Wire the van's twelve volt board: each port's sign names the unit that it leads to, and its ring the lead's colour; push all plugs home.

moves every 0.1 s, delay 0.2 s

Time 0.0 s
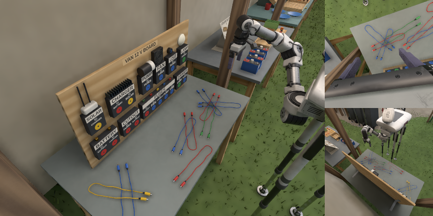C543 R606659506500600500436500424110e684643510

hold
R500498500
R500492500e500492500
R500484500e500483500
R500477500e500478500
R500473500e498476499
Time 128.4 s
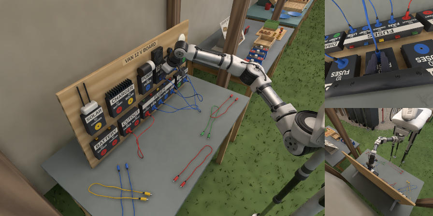C543 R502671494461588529441501419025e609642454

R502498499
R510489493
R518478487e520485502
R525470481e526480501
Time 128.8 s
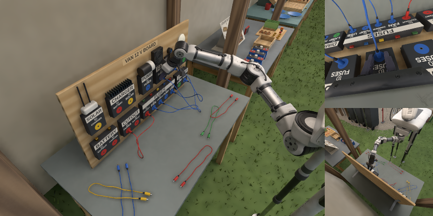C543 R503671493461587529441501419029e611641455

R527470475e523491504
R518488463500503500500
R507510452500506500500
R499525445500508499500
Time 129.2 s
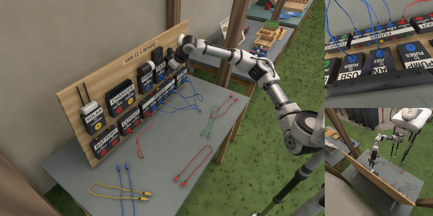C543 R513659484461587530440501420029e621636456

R495532444500508499500
R493535444500508500500e482514500
R493536445500508501500e477516499
R493535444500509500500e473511495
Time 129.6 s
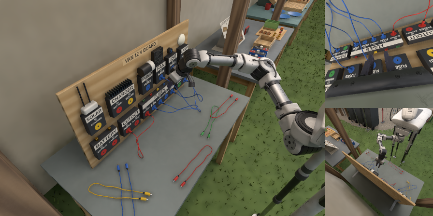C543 R512670461465587534432501427029e618639456

R493534444499509500500e470507491
R492535445499508500500e468506488
R492535446500508500500e463507484
R491535445500508500500e460509481
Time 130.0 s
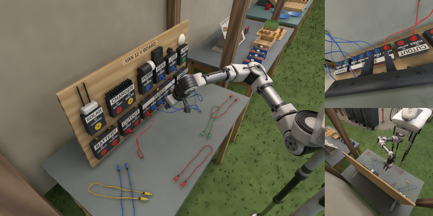C543 R508685437469587538423500436029e605642453

R490535445500508501500e458509476
R488535446500509501500e457507471
R486535448500509500500e456511467
R479536451500509500500e455518463
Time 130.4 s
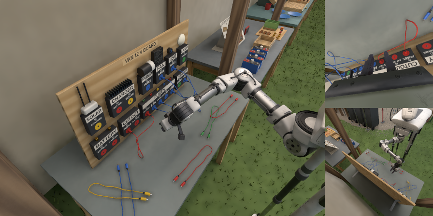C543 R504700413473587542416500446029e587646443

R472537457500508500500e457523460
R463534475500509501500e464525462
R457531493500509501500e472522465
R462525507499508501500
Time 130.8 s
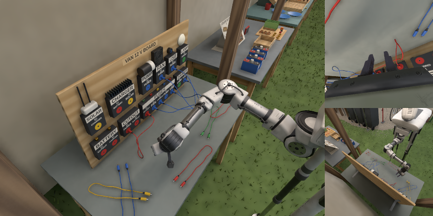C543 R493716394480587546409501458029e568655426

R472518512499507500500
R484510511500505501500
R492505506
R497501503
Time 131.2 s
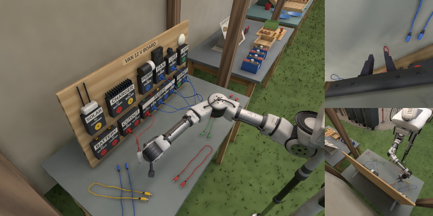C543 R479726396486587548405501470029e562662417

hold
hold
hold
B502502500
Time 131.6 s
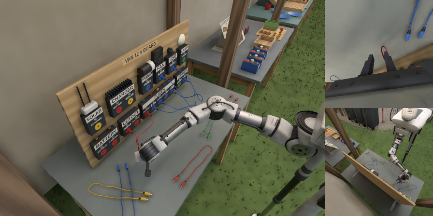C543 R478727397485586548405500470029e562662417

B506509500
B512519500
B517528500
R499502499500500499500 B520533500
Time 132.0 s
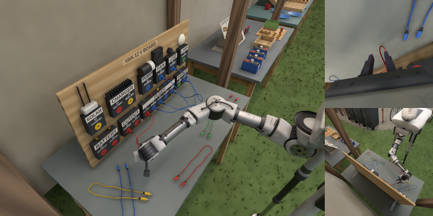C543 R474726396484586548405499470029e558662416

B520534499
B518531499
B515525500
B510516500
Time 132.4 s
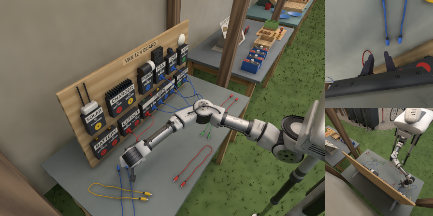C543 R459727390485587548405500470029e543662410

hold
hold
hold
hold
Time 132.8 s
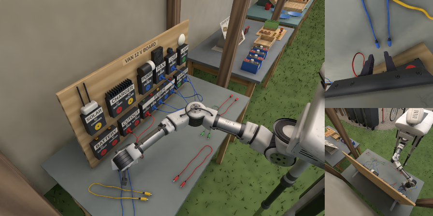C543 R454727388485587548404500470029e538662408

hold
hold
hold
R498511502
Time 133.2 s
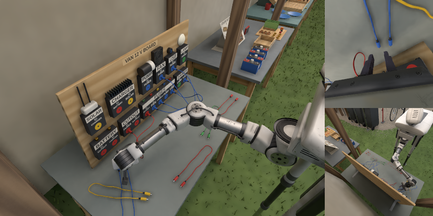C543 R454727388485587548405500470029e538662408

R496522505
R496526505
R497522505
R498519503
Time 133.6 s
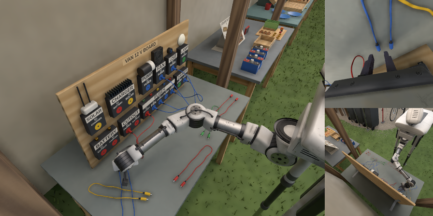C543 R453734390486587548404500470029e538666408

R499515502500500501471e499505499
R499508501
R500502501500500500500
hold
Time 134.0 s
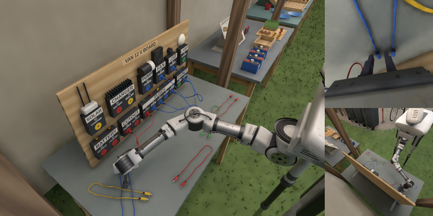C543 R453740391485586548404500470026e537669407

R500500500
hold
R502499499
R511495492
R521489485500499500500
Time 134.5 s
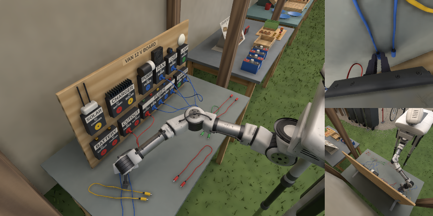C543 R453740391485586548404500470012e537669407

R530484478500498500500e507486512
R533478475500498500500
R526463477502495500500
R515448482504491501500e505469503
